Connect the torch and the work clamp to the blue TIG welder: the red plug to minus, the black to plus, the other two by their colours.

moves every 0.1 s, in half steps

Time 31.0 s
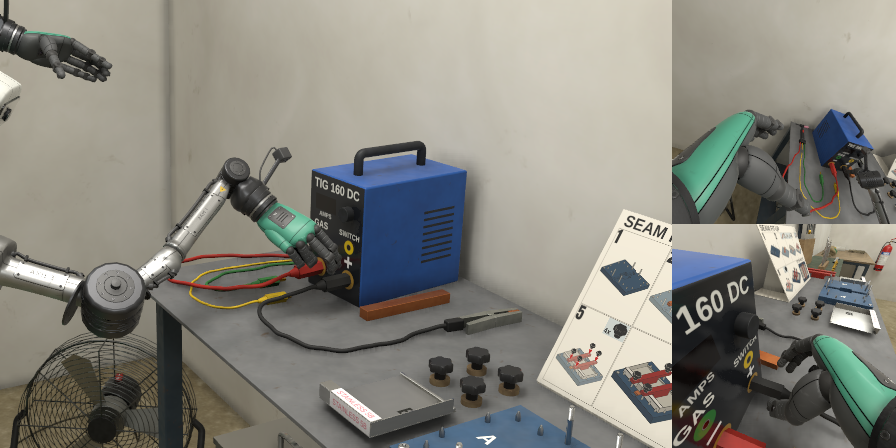C517 R501641652548583528561491421045t515517624i524577626m506577625r490540566l478540559e419641594 L380570717573549452444502417096t515512623i521394624m504394625r487393622l472396602e300609769

Rt500497501i499504501m500495498
Rt500488502i497514502m499480487
Rt500478501i494523500m499472471
Rt501476498i494523497m500473458
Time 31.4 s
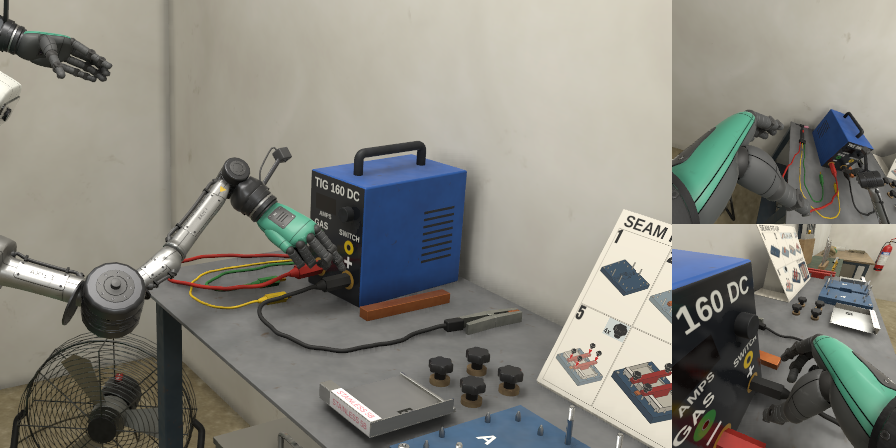C517 R501641652548583528561491421054t515505626i521591627m505558612r490540566l478540559e419641594 L380570717573549452444502417096t515512623i521394624m504394625r487393622l472396602e300609769

Rt500482497i494514496m501486464l501499501
Ri498506498m501495482
Rt500496499i498504499m501498493
Rm500500496
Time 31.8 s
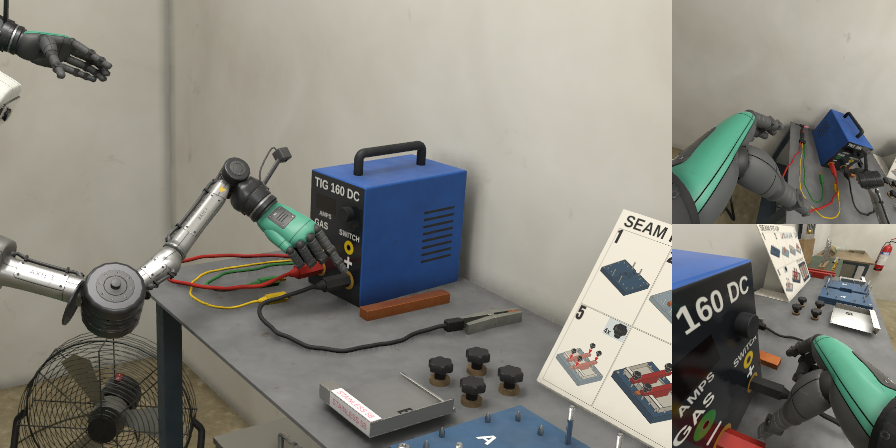C517 R501641653548583528561491421071t515488623i516604624m506543578r490540566l479539560e419641594 L380570717573549452444502417096t515512623i521394624m504394625r487393622l472396602e300609769

R498498498t500502501i499497501
R493496495t500508501i499491501
R487496492t500512501i500488501
R481494489t500514501i500489500
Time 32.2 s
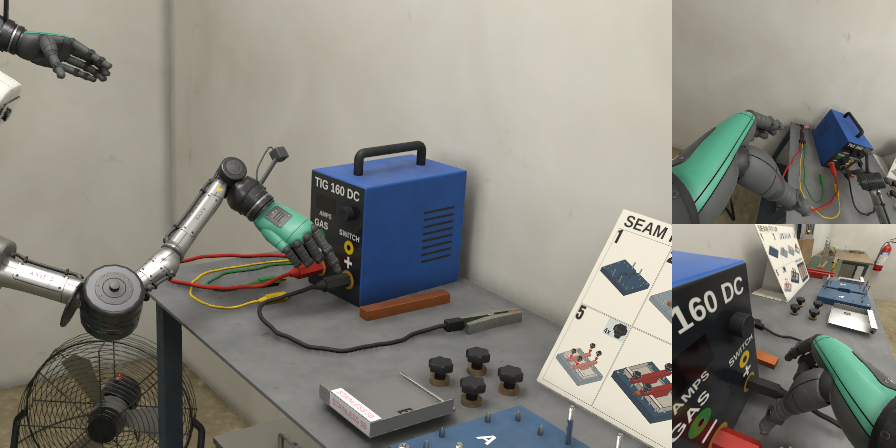C517 R500641652548583528561491421061t515493624i515595626m506544574r490540566l479539560e419641593 L380570717573549452444502417096t515512623i521394624m504394625r487393622l472396602e300609769

R478494488502502500500i500490500
R476496488t500505499i500489500
R474496488502504502500t500502498i500489500
R471496489502504502500t500507499i500490499
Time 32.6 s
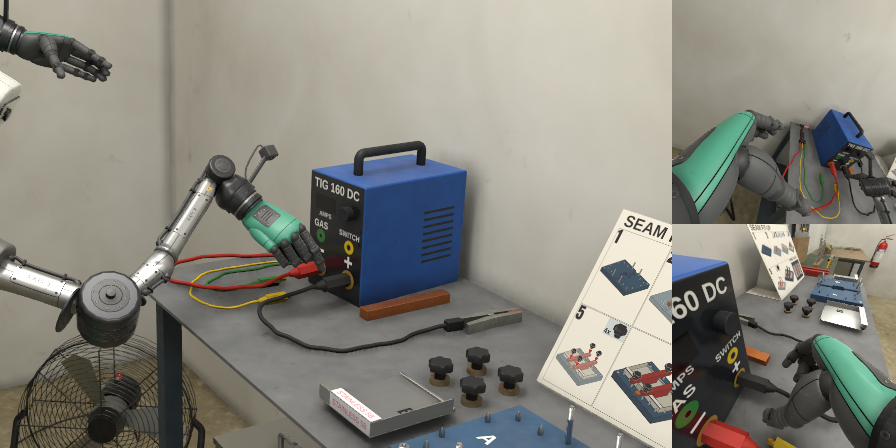C517 R494640649549583529559493420042t515505624i515580626m506544574r490540566l479539560e418643590 L380570717573549452444502417096t515512623i521394624m504394625r487393622l472396602e300609769

R469496493502504502500t500511500i500489500
R469498493504506503500t500511500i500495500
R469498493504506503500t500511500i500496500e499502492
R469500493503506505500t500505500i500499500e499500492
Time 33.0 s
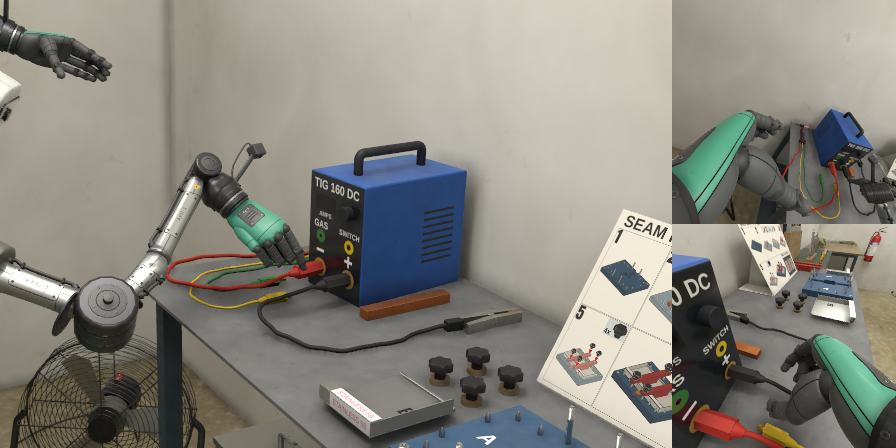C517 R488640647548583529557495418027t515516624i515573625m506543574r490540566l479539560e418644588 L380570717573549452444502417096t515512623i521394624m504394625r487393622l472396602e300609769

R468500495501506504500t501513498i502482496m500500499r500500499l500500499e499502494
R470502497502504502500t501500500i500498500m500500501r500501500e500490486
R472506498504504503500t500504500i500497500m500500501r500501500e508462465
R475508494504506503500t499499501i498508502m500500501e508452459
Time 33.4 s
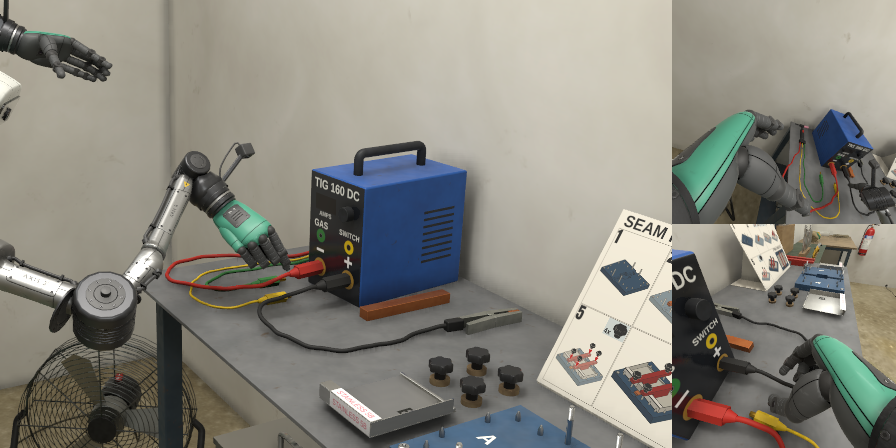C517 R481641646548583529553498415018t516523624i516567625m506543575r490541566l478539559e418641584 L380570717573549452444502417096t515512623i521394624m504394625r487393622l472396602e300609769

R477514492l500500501e505464468
R483514495502502502500r500499500e501484482
R488516498502502502500i500501500e497498491
R492518499
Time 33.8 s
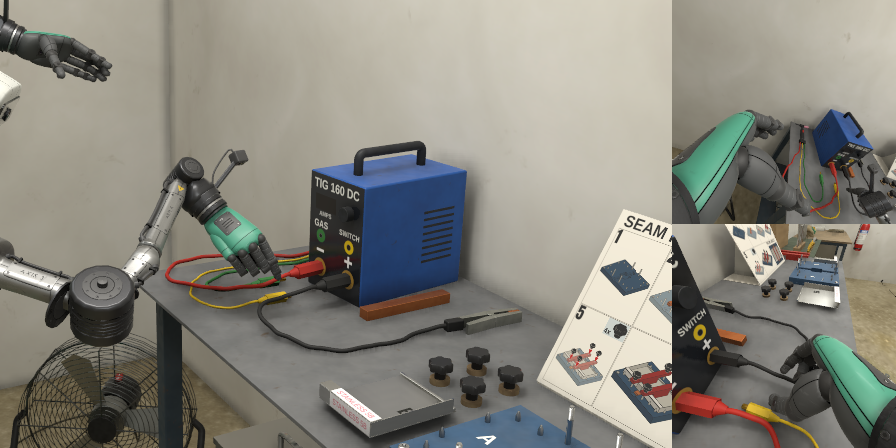C517 R477644646548583528551500414019t515523625i515570626m506543575r490540566l478539560e419637579 L380570717573549452444502417096t515512623i521394624m504394625r487393622l472396602e300609769

R496516499l501500500
R498512500
R500508500
R500506500
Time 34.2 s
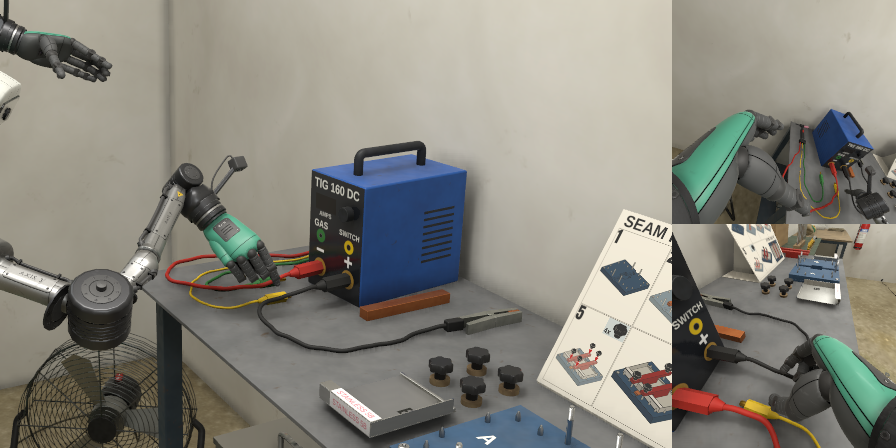C517 R477647646547583528551500414019t515523625i515570626m506543575r490540566l479539560e418638578 L380570717573549452444502417096t515512623i521394624m504394625r487393622l472396602e300609769

hold
hold
hold
R506514503t500501500i500499500
R511530506
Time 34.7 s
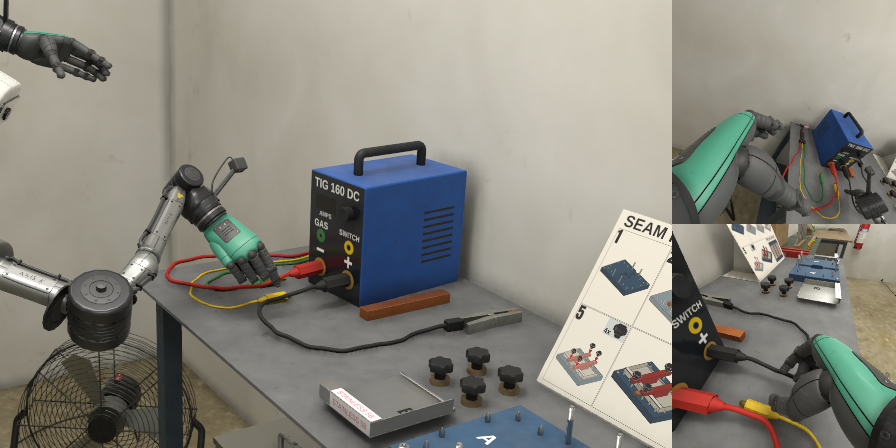C517 R478648646547583528551500414019t515523625i515570626m506543575r490540566l479539560e418639578 L380570717573549452444502417096t515512623i521394624m504394625r487393622l472396602e300609769

R513538508
R511536510
R501522516
R488508524
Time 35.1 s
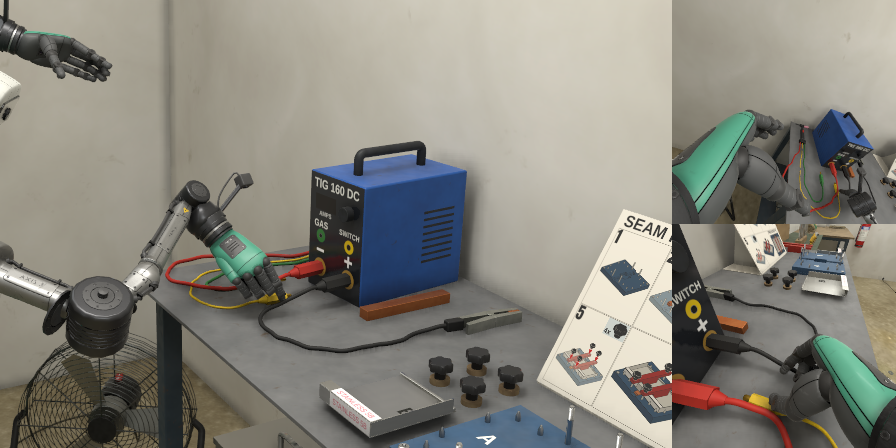C517 R480655648547583528551500414017t515524625i515569626m506543575r490540566l479539560e417641580 L380570717573550452444502417096t515512623i521394624m504394625r487393622l472396602e300609769

R482502527
R482504527e505498519
R489514519
R496526510
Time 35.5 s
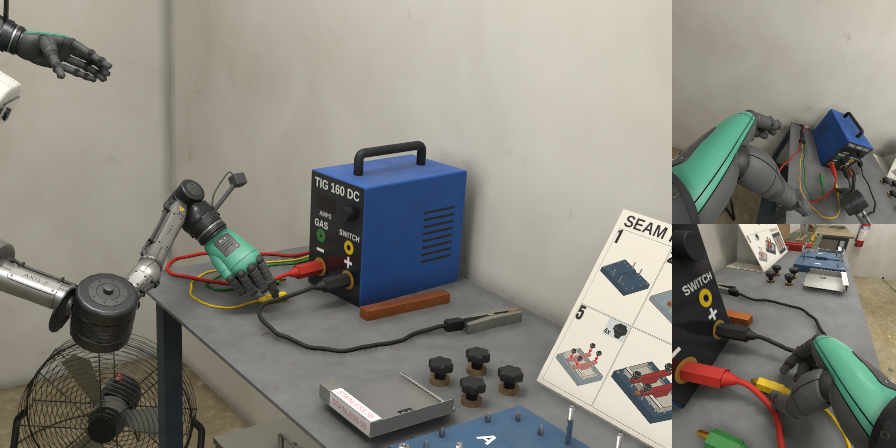C517 R477657653548583528551500414014t516527624i515569626m506543574r490540566l479539560e418642584 L380570717573550452444502417096t515512623i521394624m504394625r487393622l472396602e300609769

R499530506t499496500
R501524504
R500516502t498495501
Rt497495501
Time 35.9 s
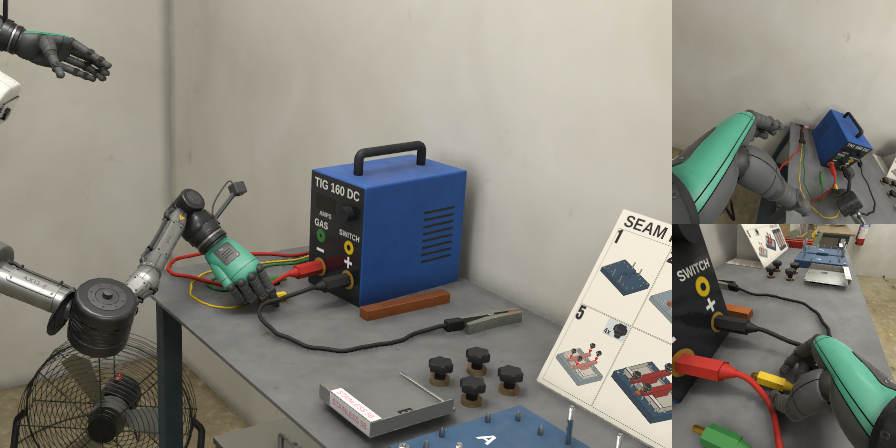C517 R477660654548583529551500414014t517527624i516569626m506543574r490540566l479539560e417644584 L380570716573549452444502417096t515512623i521394624m504394625r487393622l472396602e300609769

Rt496495501
Rt496494500i499500500
hold
Rt495494500
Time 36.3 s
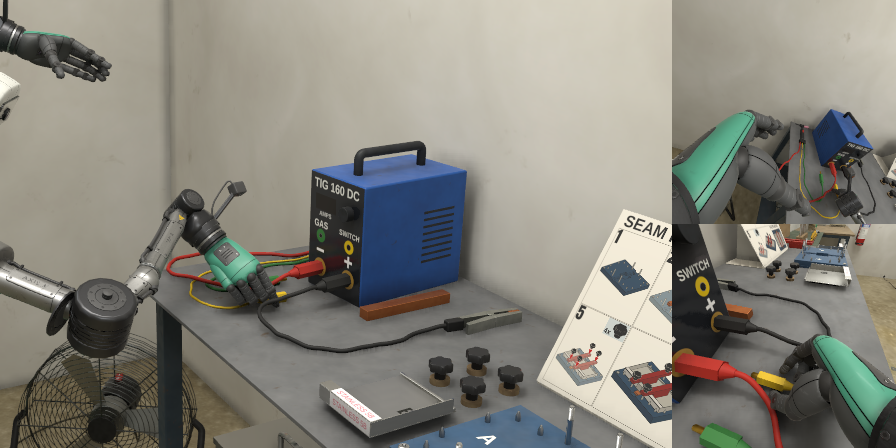C517 R477660654548583529551500414015t517526624i516569626m506543574r490540566l479539560e417644584 L380570716573549452444502417096t515512623i521394624m504394625r487393622l472396602e300609769

Ri498501500
Rt497502501i499495500
Rt498509501i500490500
Rt499502500i500496499
Rt499511497i501487497m500500497r500501498l500500498
Rt500518494i503482494r500500497
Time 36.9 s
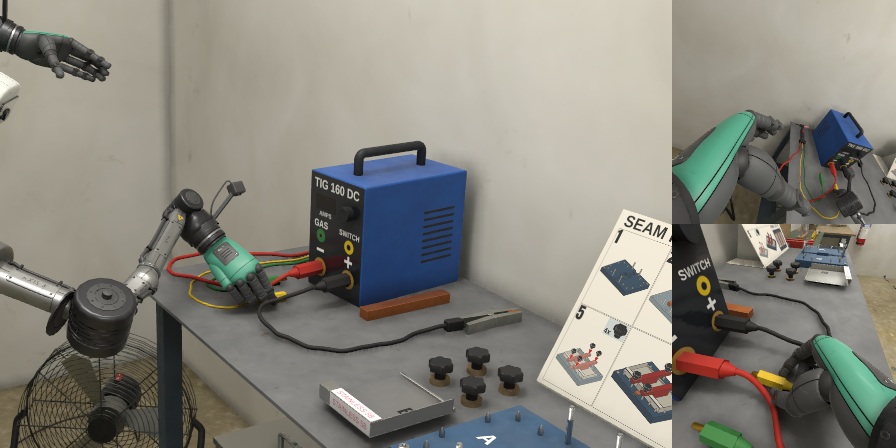C517 R476660654548583529552500414008t517531624i516563625m506543574r490540566l479539560e417644584 L379570717573549452444502417096t515512623i521394624m504394625r487393622l472396602e300609769

Rt500518494i503481494m500500497l501500497
Rt500517495m500500497r500500497l501501497
Rm500500497r500500497
Rm500500497r500500497l501500498
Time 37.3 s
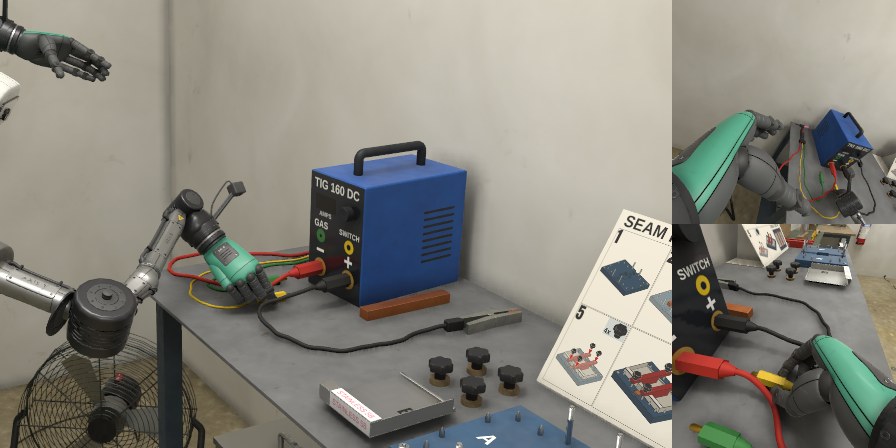C517 R476661654548583529551500414005t517532624i517561625m506544570r490540562l479540556e417644584 L379570716573549452444502417096t515512623i521394624m504394625r487393622l472396602e300609769

Rm500500497r500500497l500500498
R511502492
R527486472m500500497r500501497l500500498
R532462463
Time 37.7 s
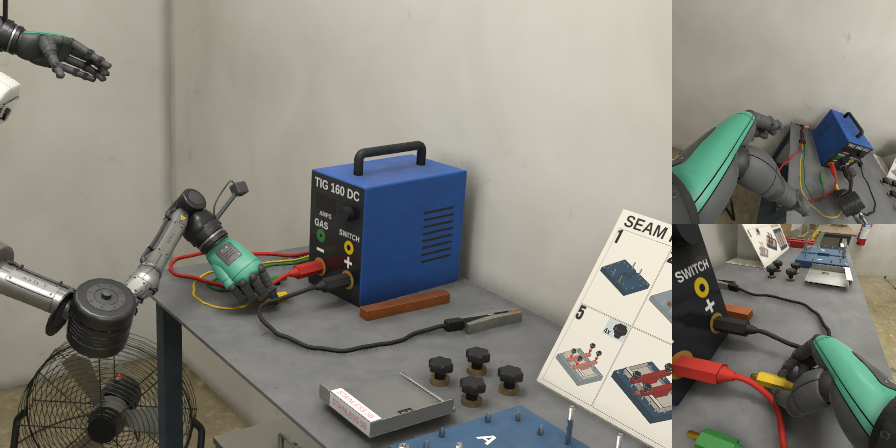C517 R478660652547583529552500414005t515532624i517560625m506544567r490540559l479540554e417643582 L380570717573549452444502417096t515512623i521394624m504394625r487393622l472396602e300609769

R522432473t502515496i501487496m500500497l500501498e509466491
R514416490500500500500t501509498i500492498r500501498e513458506
R520416499500498500500t501508498i500494498m500501498e514458516
R540430502500496500500r499502499l500501499
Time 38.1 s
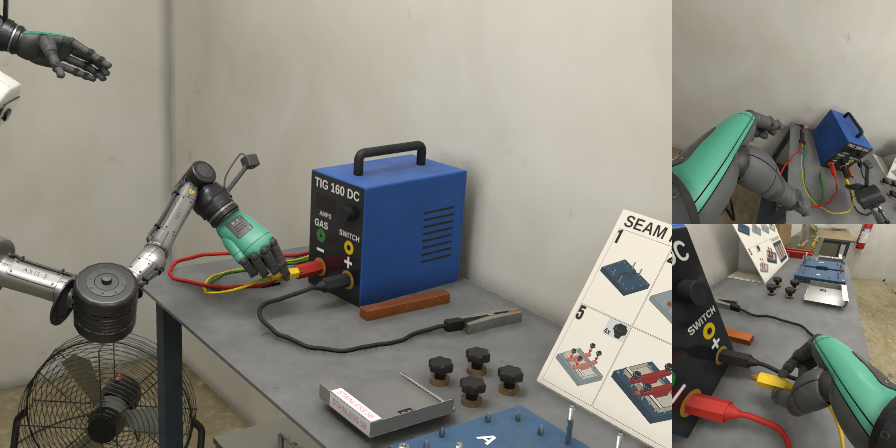C517 R483644649547584529552500415006t514531625i516560625m506544564r490541556l478541552e420636582 L380570717573549452444502417096t515512623i521394624m504394625r487393622l472396602e300609769

R564452504500492500500
R574470506500492500500i501492498
R570480505500492498500t502511497i502490497
R550486504500494498500t502512496i502489496
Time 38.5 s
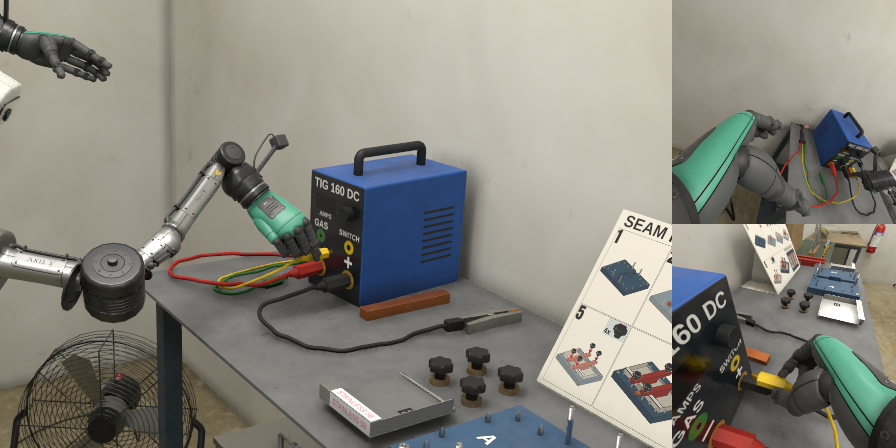C517 R497636650545584531557500418006t514532624i516560625m506545563r490543556l478541551e421630588 L380570717573550452444502417096t515512623i521394624m504394625r487393622l472396602e300609769

R524492502t502514496i502487496
Rt501512496i501489497
Rt501508498i501494499
Ri501494498
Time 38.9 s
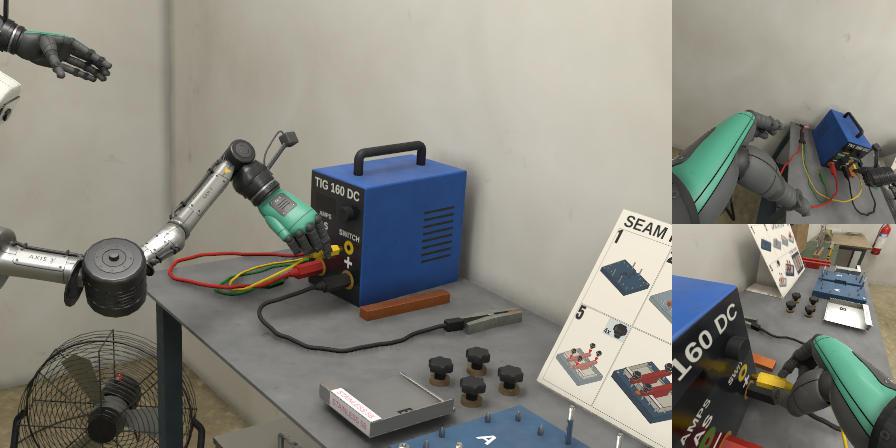C517 R500635650545584532558500418006t514532624i516560625m506545563r490543556l478541551e422629589 L380570717573549452444502417096t515512623i521394624m504394625r487393622l472396602e300609769

R502500500
R508498503498500502500
R513498506497500504500
R515498508
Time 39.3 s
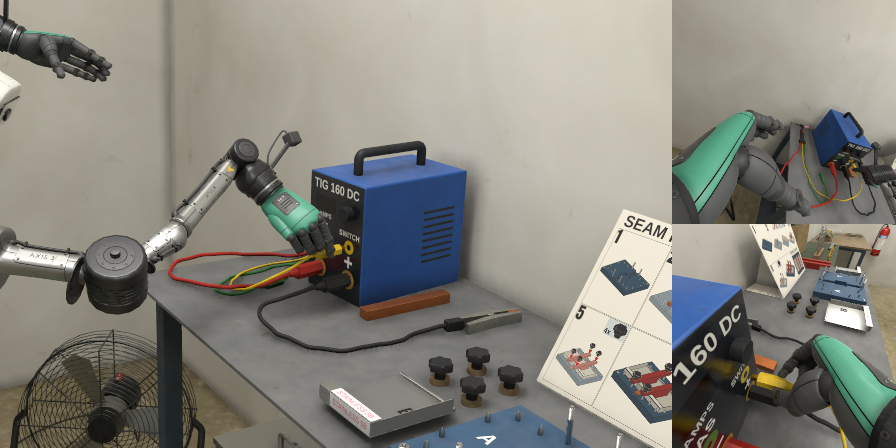C517 R502635651544584531558500418006t514532624i516560625m506545563r490543556l478541551e422628591 L380570717573549452444502417096t515512623i521394624m504394625r487393622l472396602e300609769

R513500510
R513500510
R511498508
R505498505
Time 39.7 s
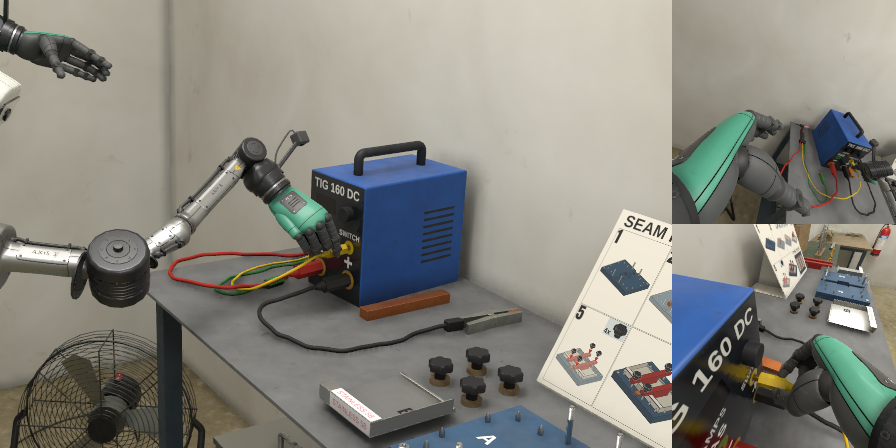C517 R505635653543585531558500418005t513532624i516560625m506545563r490543556l478541551e422627595 L380570717573549452444502417096t515512623i521394624m504394625r487393622l472396602e300609769

Rt503508498i501492498
Rt503510497i501491497
Rt504512497i502489497
Rt504519493i503482493m500500501
R499500504t506530487i506471486r500500501l501500501
Rt507537481i508464480
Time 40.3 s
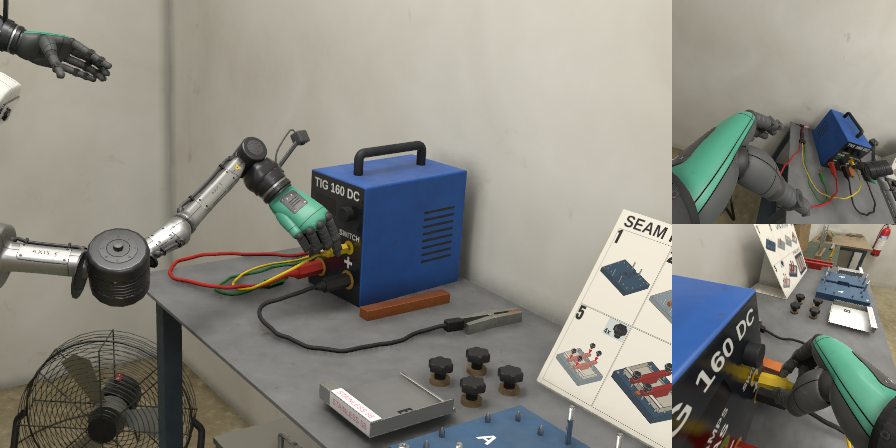C517 R505635653544585531558500418004t514534624i516560625m506545564r490543556l478541551e422627595 L380570716573549452444502417096t515512623i521394624m504394625r487393622l472396602e300609769

R499500506r500501500l500501500
R501500508500504500500i508464479m500500499l500500499
R504500513500512500500
R508500515500520498500i508463479r500500499
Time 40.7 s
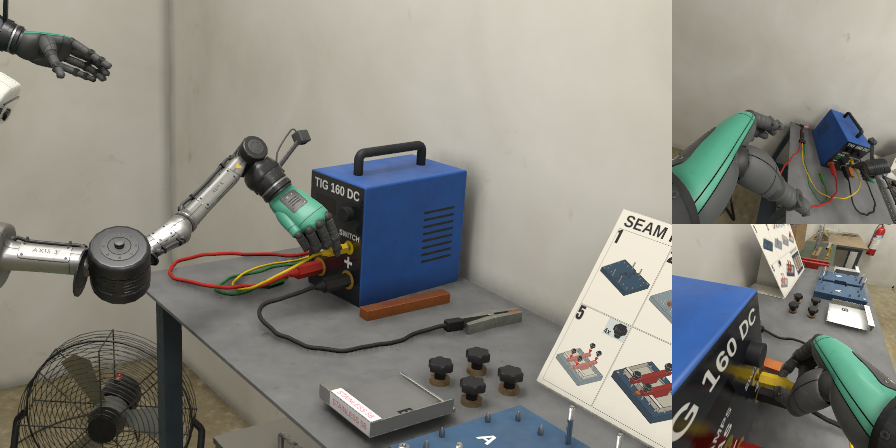C517 R505635653544585530555500417003t514535623i516560625m506545563r490543557l478542551e422626598 L380570716573549452444502417096t515512623i521394624m504394625r487393622l472396602e300609769

R511500518500522498500
R513500520500520500500
R515502523500518500500
R511502520500516498500
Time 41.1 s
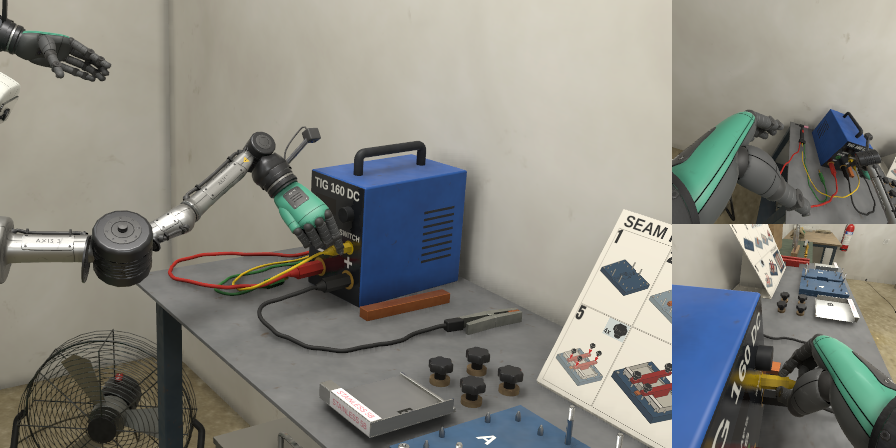C517 R507635655548585521540500408001t509536622i516561625m506545563r490543556l478541551e421623608 L379570716573549452444502417096t515512623i521394624m504394625r487393622l472396602e300609769

R507502517500508498500t513533483i508463479
hold
Rt515531485
hold
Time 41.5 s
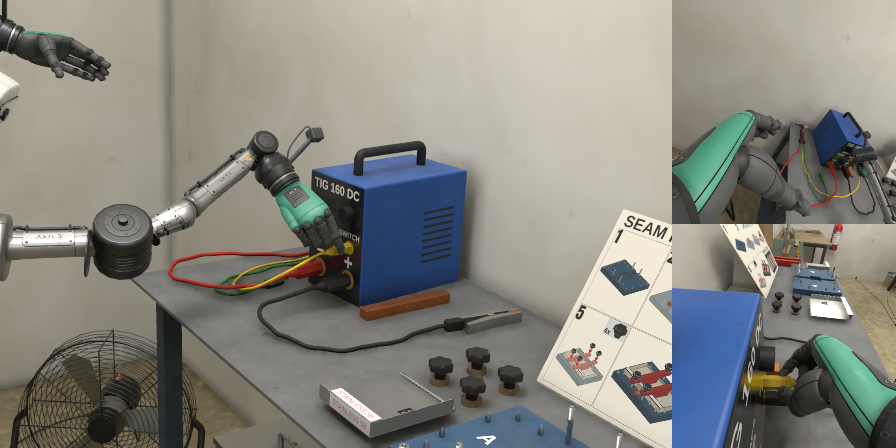C517 R507635656550585519536500407000t507538622i515561625m506545563r490543556l478541551e421622611 L379569716573549452444502417096t515512623i521394624m504394625r487393622l472396602e300609769

R506502511502492498500t516526489i507467484m500501500e502496490
R503502505502478498500t510523491i505471487
R500502498500468500500t510520493i505474489
R497502493500466500500t508519493i504476490
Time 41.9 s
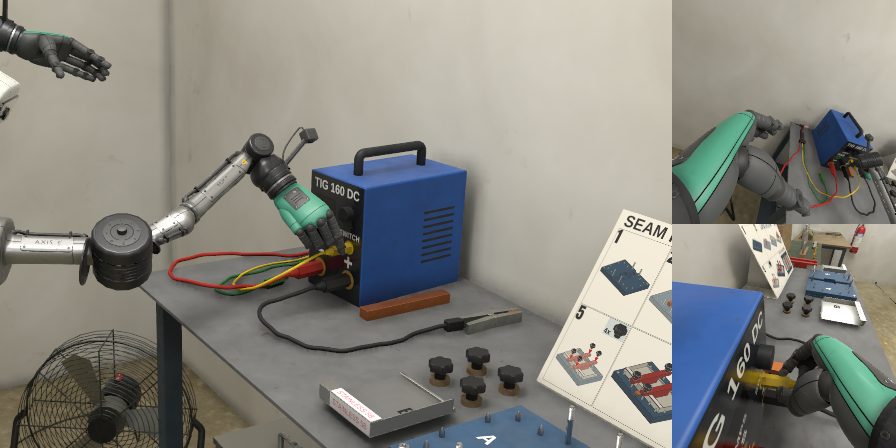C517 R507635655547585526550500413003t510536623i516561625m506545563r490543556l478541551e422624603 L380570716573549452444502417096t515512623i521394624m504394625r487393622l472396602e299609769

R497502495500472500500t507518494i503478492
Rt505517494i502480492
R500500502i500481493
R498500502t502515495i502485495
Ri503484494
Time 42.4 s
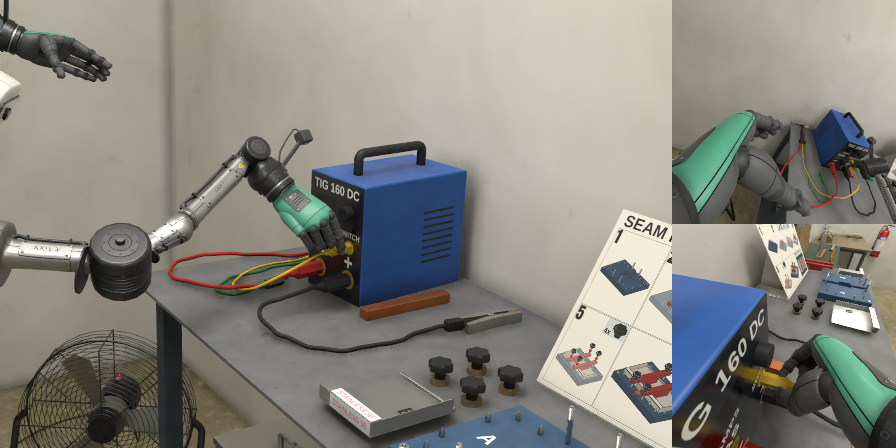C517 R506635655544584530557500418004t512534623i515561625m506545563r490543556l478541551e422626597 L380570717573549452444502417096t515512623i521394624m504394625r487393622l472396602e300609769

Rt501509497i501491497
R500500502t500501500i500499500
Rt500499500i500501500
Rt500498500i500501500
Ri500501500
Rt500497500i499502500
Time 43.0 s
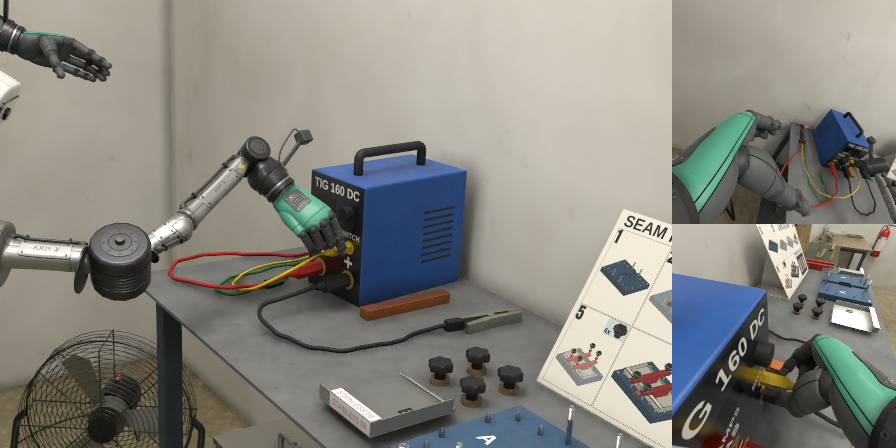C517 R506635655544585530557500418007t512532624i516563626m506545563r490543556l478541551e422626598 L380570717573549452444502417096t515512623i521394624m504394625r487393622l472396602e300609769

R493490495t501492500i499508499m500500502r500499502l501499502
R482470485t502492500m500498507r500500504l501498505
R473452478t503493501i500505500m500499504r500499504l500499504
R471448475m500499508r500497505l500499503
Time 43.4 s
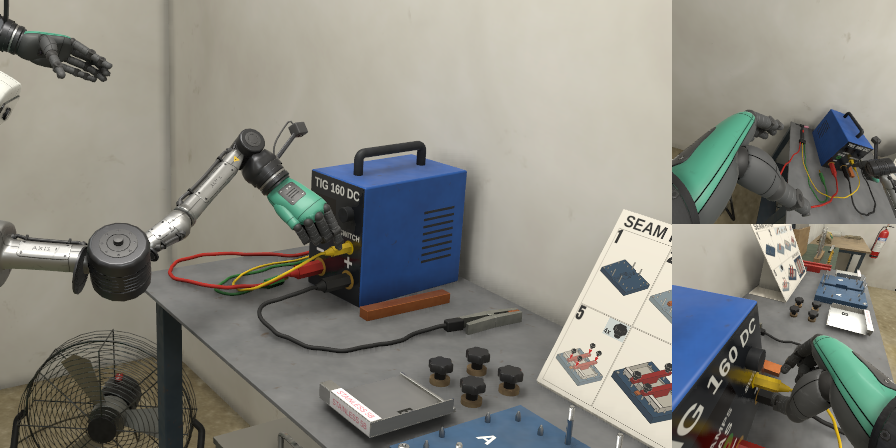C517 R503630653544584530557500418018t513524624i515571625m506544568r490543560l478540555e422625595 L380570717573549452444502417096t515512623i521394624m504394625r487393622l472396602e300609769

R477460480r500497504l500500502
R487482490r500499504
Rm500500502r500501503l501500502
Rm500500502r500500502
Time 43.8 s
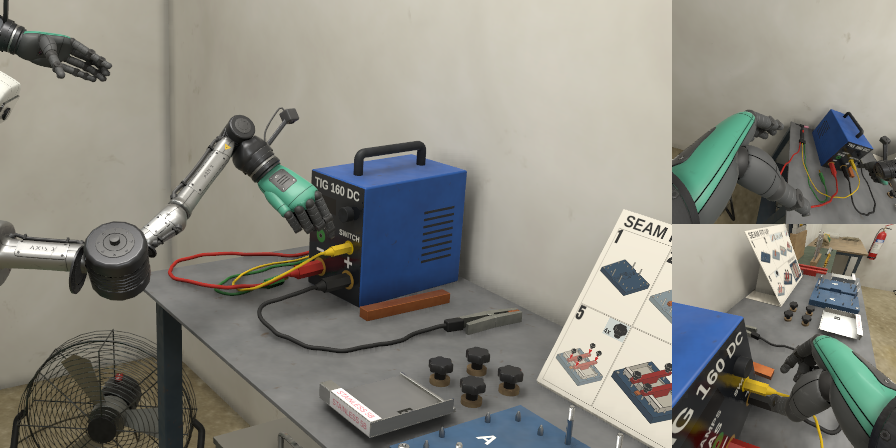C517 R500625650544584530557500418020t514522625i515571626m507544573r490540564l478540556e422623592 L380570717573549452444502417096t515512623i521394624m504394625r487393622l472396602e300609769

Rr500500502l500500502
R485496504l500500502
R453494513502502500500e500502490
R427494529502504498500e500504498
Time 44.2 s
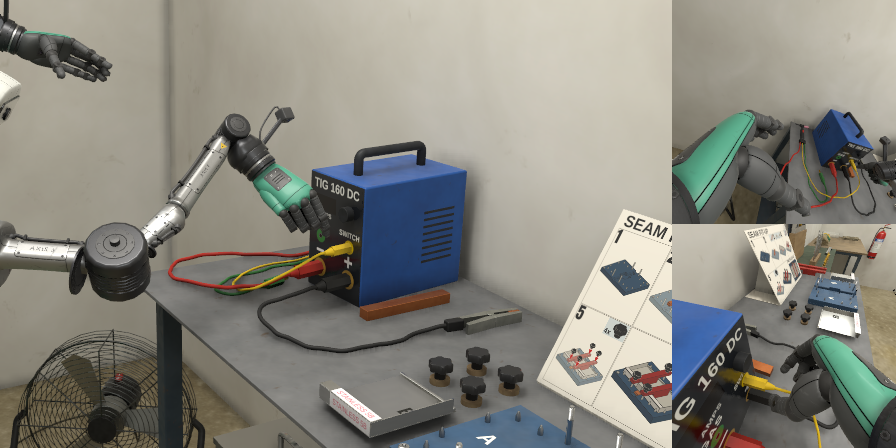C517 R496624651544584531557500418020t514523625i515571626m507544574r490540566l478539559e422624592 L380570717573550452444502417096t515512623i521394624m504394625r487393622l472396602e300609769

R415494549502504498500e501502516
R413496567502504498500e501466516
R412500573502506498500e500424514
R419514562500506498500e498422516
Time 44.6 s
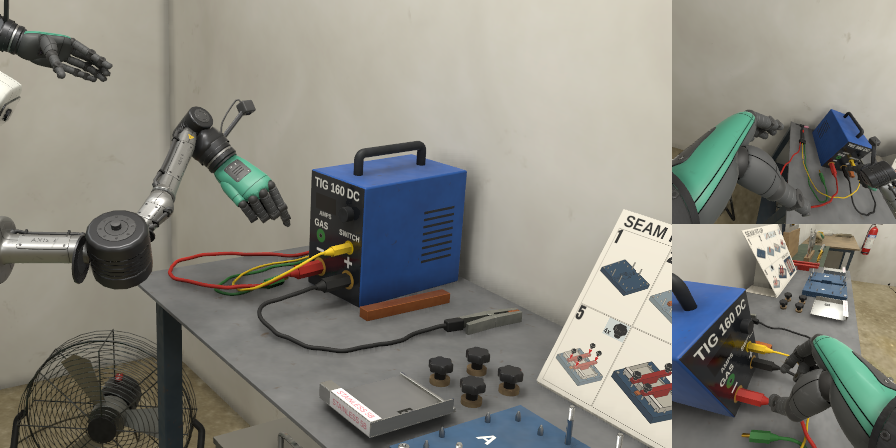C517 R478624664547583531554500416020t514523625i515571626m507544574r490540566l478539559e423617594 L380570717573549452444502417096t515512623i521394624m504394625r487393622l472396602e300609769

R431544550500506498500e497458518
R452574537e499500516
R475594520e501528504
R491594505e503540494
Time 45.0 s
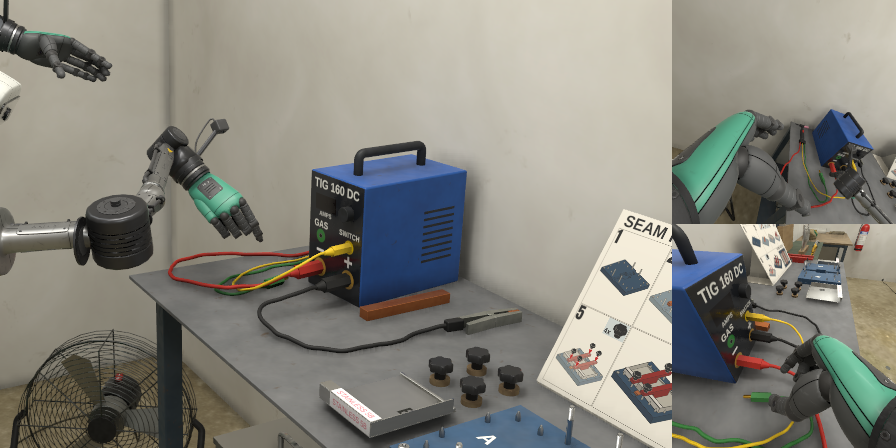C517 R467638672549582529552500414020t514523625i515571626m507544574r490540566l478539559e422614597 L380570717573549452444502417096t515512623i521394624m504394625r487393622l472396602e300609769

R498578498e501536492
R500552500e501524496
R500522500
hold
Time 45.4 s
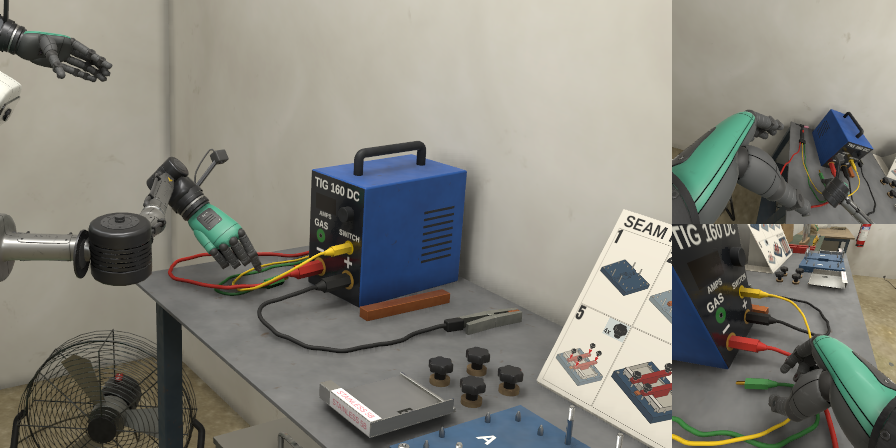C517 R467650672549582529552500414020t514523625i515571626m507544574r490540566l478539559e423620596 L380570717573550452444502417096t515512623i521394624m504394625r487393622l472396602e300609769

hold
hold
hold
R510502500500488500500t501502500i500499500
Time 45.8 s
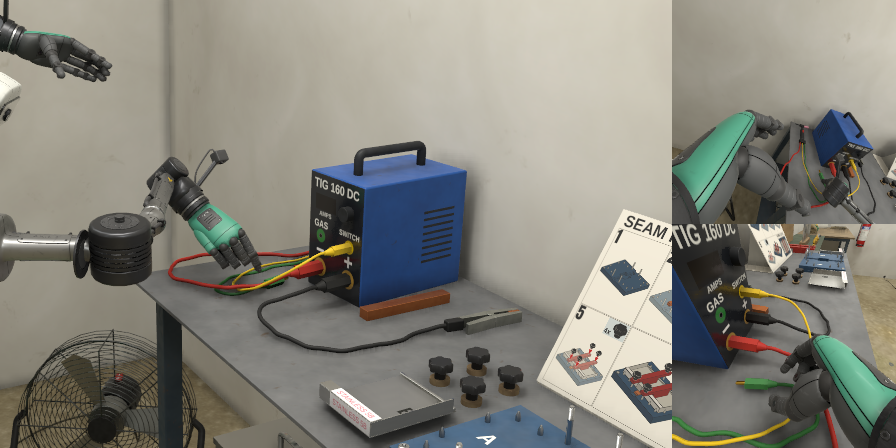C517 R467650672548582530553500415020t514523625i515571626m507544574r490540566l478539559e423620596 L380570717573549452444502417096t515512623i521394624m504394625r487393622l472396602e300609769

R520506499500474500500i500498500
R527510498500468500500
R526512500500468500500
R525528506500476500500
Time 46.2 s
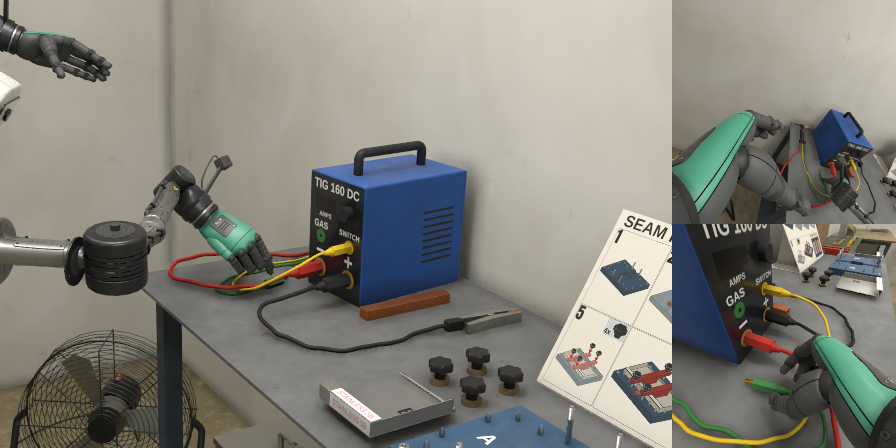C517 R472652672541582540570500429017t515524625i515569626m507544574r490540566l478539559e422621589 L380570716573549452444502417096t515512623i521394624m504394625r487393622l472396602e300609769

R521544509500486500500e499514492
R515548508500494500500e500514500
R509536506e500512502
R501522504
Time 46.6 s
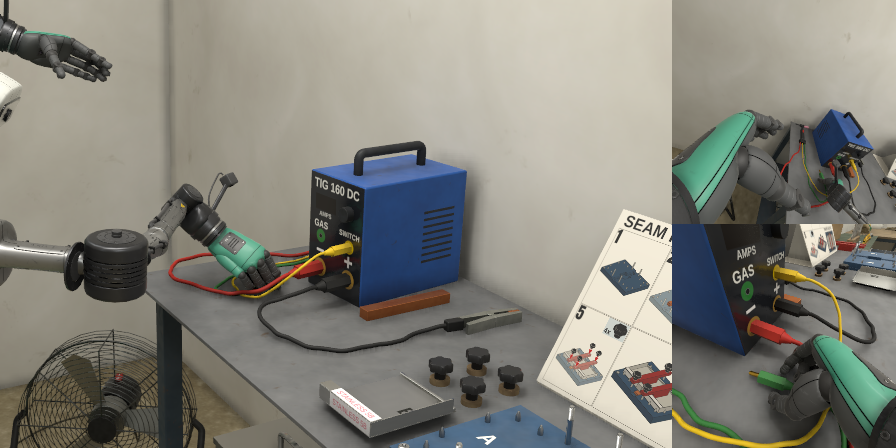C517 R475660674539582541573500432017t516525625i515569626m507544574r490540566l478539559e422624588 L380570717573549452444502417096t515512623i521394624m504394625r487393622l472396602e300609769

Rt499500500
R500512500500500502500t498499500
Rt497499500
Rt497502500i499497500
Rt498508500i500491500
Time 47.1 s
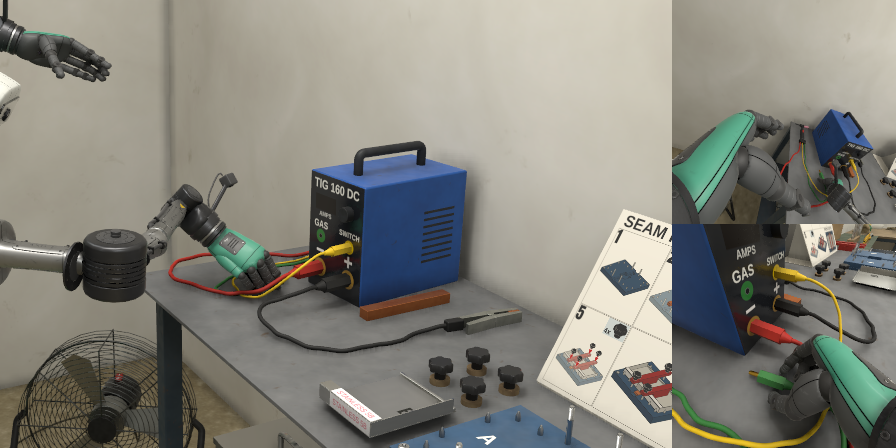C517 R475660674539582542573500432017t517525625i516569626m507544574r490540566l479539559e422624588 L380570716573549452444502417096t515512623i521394624m504394625r487393622l472396602e300609769

Rt498503499i500495499
Rt499511497i501489497m500500498r500500498l500500499
Rt500516495i502484495m500500497r500500497l501500497
Rt500518495i502484495
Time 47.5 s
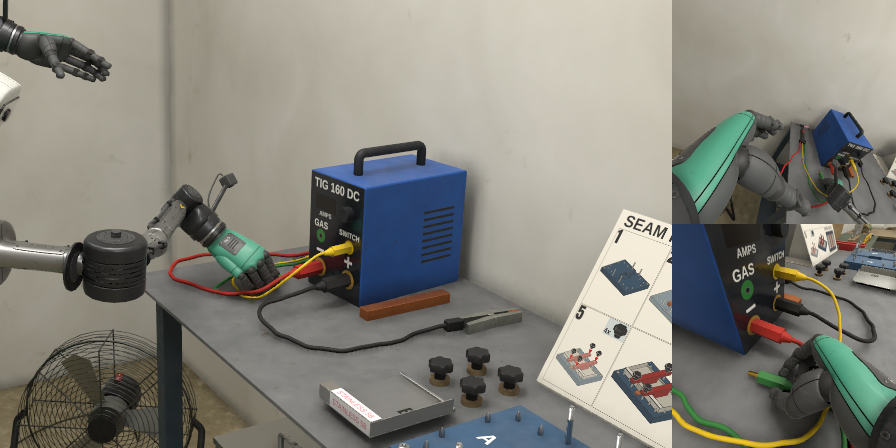C517 R475661674539582542573500432008t517530624i516562624m507544574r490540565l478539559e422624588 L380570717573549452444502417096t515512623i521394624m504394625r487393622l472396602e300609769

Rm500500497r500500497
Rm500500497r500500497l500500498
Rm500500497l500500498
Rm500500497r500500497l500501498
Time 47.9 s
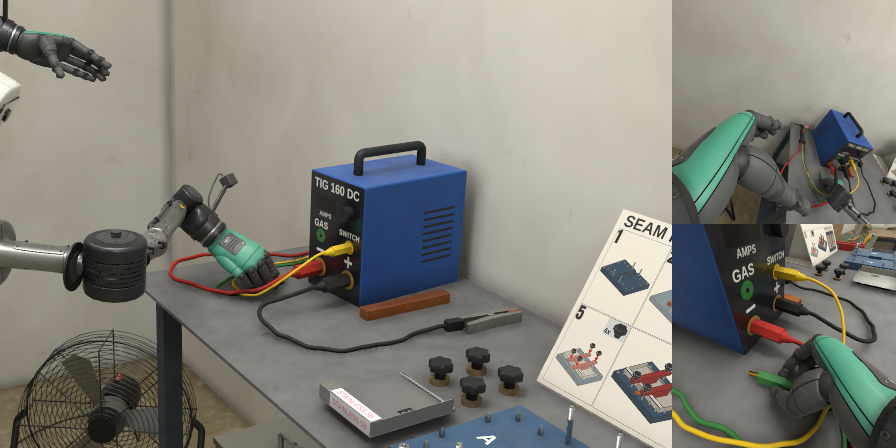C517 R475661674539582542573500432006t517532624i516561624m507544569r490540561l479540555e422624588 L380570716573549452444502417096t515512623i521394624m504394625r487393622l472396602e300609769

R500504500
R500482500m500500497r500501497l500501498
R500454500
R500432500t500513496i502488496m500500497r500501497l500501498
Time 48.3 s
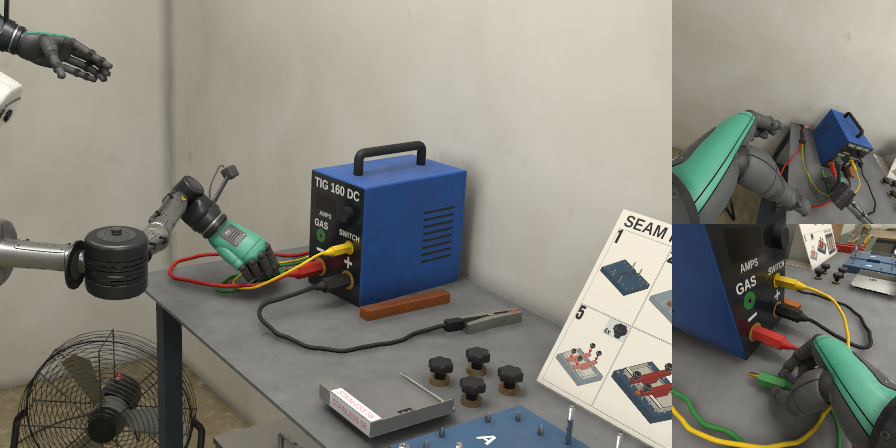C517 R475655674538583541573500432005t516533624i516561624m507544566r490541558l479541553e422622588 L380570717573550452444502417096t515512623i521394624m504394625r487393622l472396602e301609769

R500426500t500507498i501494498m500500497l500501498e499466504
R507430493500504500500t500505499i501495499m500501498r500501499e499466504
R519434485500510500500t500507498i501494498m500501498r499501499e499470506
R532450475500516500500t500509498i501492498r499502499e501478508
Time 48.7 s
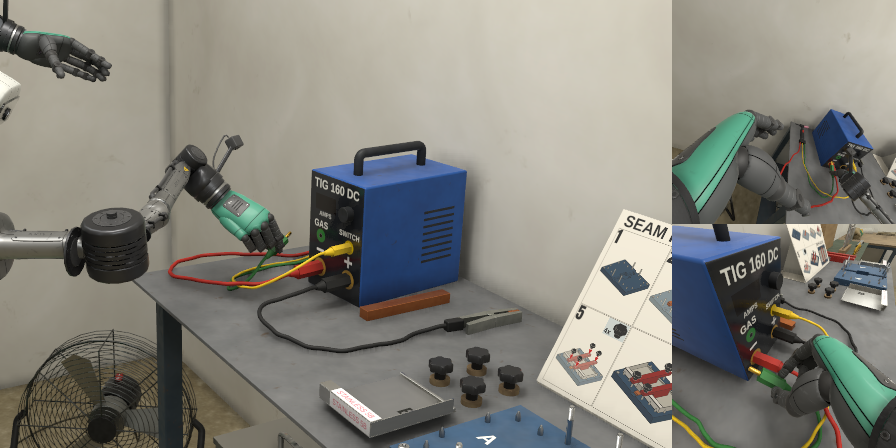C517 R478640672540583540570500428005t516533624i516561624m507545563r490542556l478542551e422616589 L380570717573549452444502417096t515512623i521394624m504394625r487393622l472396602e300609769

R543460468500520500500t500511497i501490497
R541474468500520500500t501512496i502488496
R532480475500518500500t501513496i502487496
R519490485t502514495i502486495
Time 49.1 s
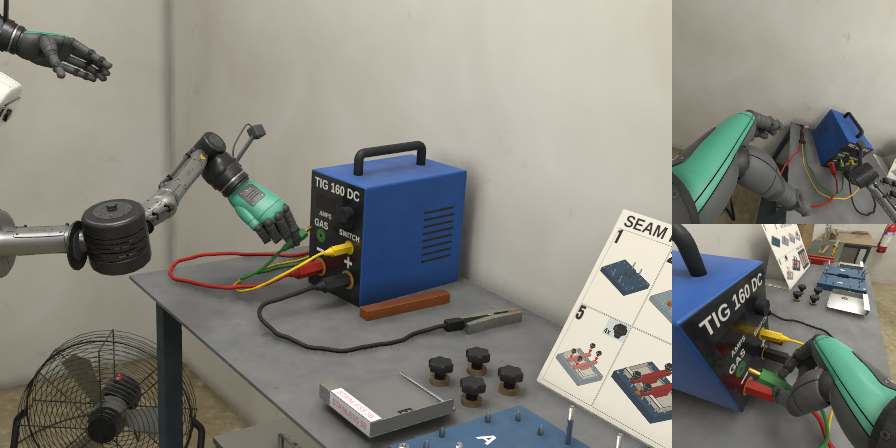C517 R486635666545583534560501420004t515534624i516561625m507545562r490543556l478542551e422613591 L380570717573549452444502417096t515512623i521394624m504394625r487393622l472396602e300609769

R507496495500504500500t502515495i502485495
R500500500t502512496i502488496
Rt500504499i500497499
Rt500501500i500499500
